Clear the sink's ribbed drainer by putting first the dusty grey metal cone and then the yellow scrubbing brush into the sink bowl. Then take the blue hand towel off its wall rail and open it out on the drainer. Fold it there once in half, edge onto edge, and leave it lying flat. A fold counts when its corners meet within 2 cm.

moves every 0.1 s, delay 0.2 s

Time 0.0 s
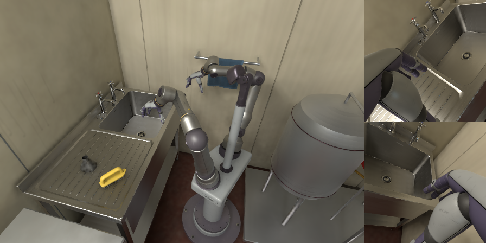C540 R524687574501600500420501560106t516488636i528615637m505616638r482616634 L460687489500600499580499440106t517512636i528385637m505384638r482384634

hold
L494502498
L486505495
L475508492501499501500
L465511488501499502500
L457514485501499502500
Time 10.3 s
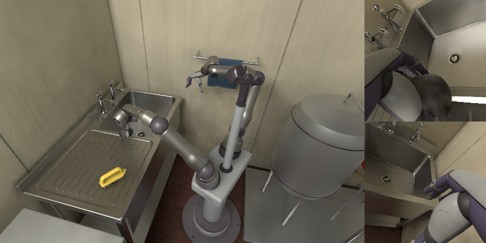C540 R524687574501600500420501560106t516488636i528615637m506616638r482616634 L408741523500600500525500403089t516502637i527398638m505395638r484400634

L531500546500514500500
L531500545500514500500
L531501545500514500500
L529506542501512500500t500469500i499517500
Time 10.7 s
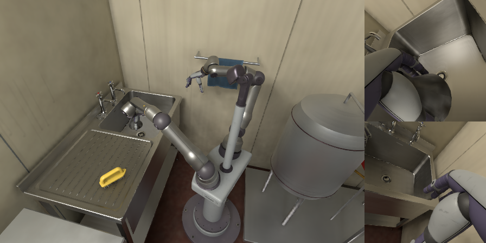C540 R524687574501600500420501560106t516488636i528615637m506616638r482616634 L421741543500600500504500400089t516502637i527398638m506395638r484400634

L526512538501511499500
L523519534500509499500
L519527529500507500500
L515535522501504500500
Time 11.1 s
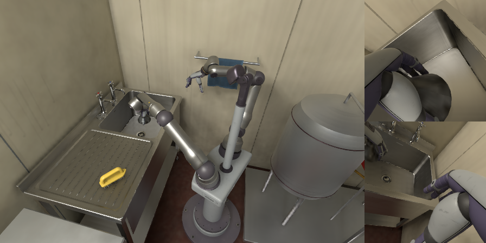C540 R524687574501600500420501560106t516488636i528615637m506616638r482616634 L434748561500600500486500401089t516502637i527399638m505395638r484400634

L511543516501503500500
L507549510
L504552506i500516501
L502553503i500516501
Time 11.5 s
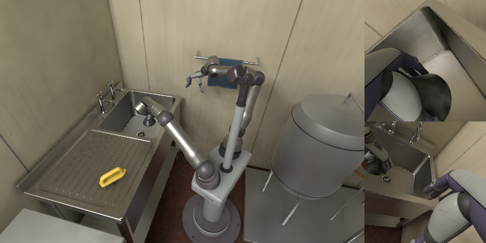C540 R524687574501600500420501560106t516488636i528615637m506616638r482616634 L438767568500600500482500402089t516502637i527399638m505395638r484400634

L501555501i500516501
L500555500i500517500
L500554499
L500552499
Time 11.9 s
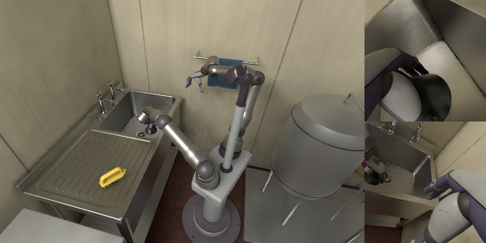C540 R524687575501600500420501560106t516488636i528615637m505616638r482616634 L439788568500600500482500402089t516502637i527398638m505395638r484400634

L500547500i500516501
L500543500i500516501
L500539500i500516501
L500532500i500516500
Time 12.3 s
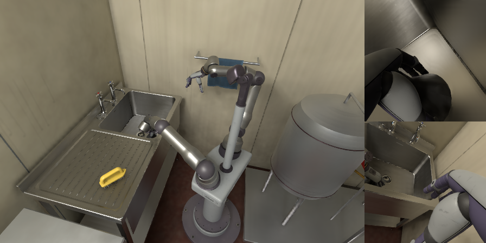C540 R524687574501600500420501560106t516488636i528615637m506616638r482616634 L439810568500600500482500402089t516502637i527398638m505395638r484400634

L500526500i500516500
L500519500i500516500
L499514500i500516501
L500510500i500516501
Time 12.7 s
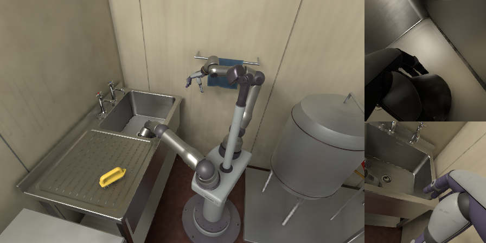C540 R524687574501600500420501560106t516488636i528615637m505616638r482616634 L439823568500600500482501402089t516502637i527398638m506395638r484400634

L500507500i500516501r500505500
Li500516500r500505500
Li500516500r500505500
Li500516500r500505500
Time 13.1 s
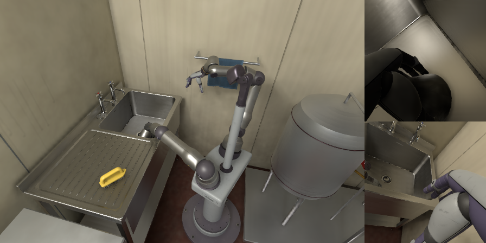C540 R524687574501600500420501560106t516488636i528615637m506616638r482616634 L439824569500600501482501402089t516502637i527398638m506395638r484400634

Li500516501r500505500
L500504499499500500500t500476501i500512501m500507500r500504500
Lt500492501i500504500m500502500r500501500
Lt500501500i500499500m500499500r500499500
Lt500501500i500499500m500499500r500499500
L501503499t500501500i500498500m500498500r500498500
Lt500502500i500498500m500497500r500497500
Lt500504500i501493500m500493500r499493500
Lt500507499i501492500m500490500r499489500
Lt500508498i501492500m500489501
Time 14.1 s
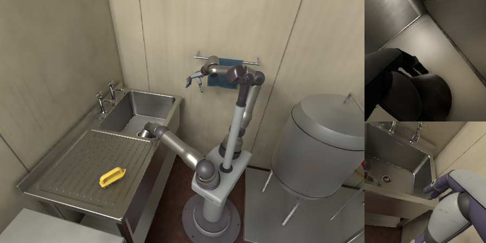C540 R524687574501600500420501560106t516488636i528615637m506616638r482616634 L439825568500600501482501402097t516506637i528394638m506392637r483396634

Lt500507497m500491500r499493500
Li501493497m500494500r500495500
Lt500500501
Lt500498501
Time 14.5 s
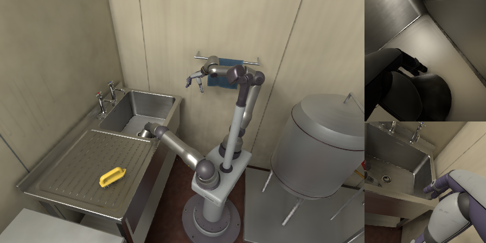C540 R524687574501600500420501560106t516488636i528615637m506616638r482616634 L439825568500600501482501402106t517514634i528386637m505381637r483386634

Li500501500m500500501
Li500503501m500501501
hold
Li500502501m500502501
